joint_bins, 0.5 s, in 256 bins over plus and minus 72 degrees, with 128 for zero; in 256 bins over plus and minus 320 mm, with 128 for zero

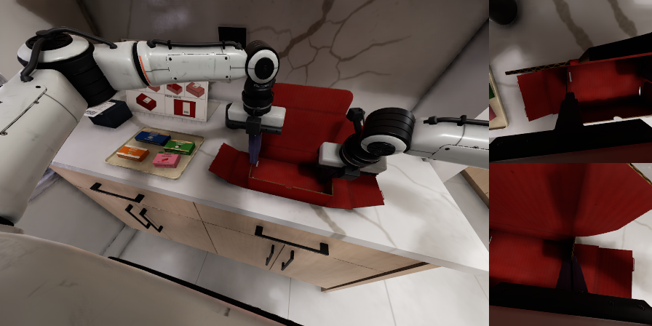R joints 99 37 -105 111 72 -72 75, 512 -134 946, 38 2 -93, 4 -100 0, 2. L joints 100 24 -96 89 100 -88 65, 484 89 988, -1 0 -100, 2 -100 0, 0. Torso joints 379. Base. Head 16 48. Camera 144 22 1347, 65 19 -74, 28 -96 0

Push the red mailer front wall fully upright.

128 128 128 128 128 128 128 0 126 127 127 127 126 129 127 1 128 128 128 128 128 128
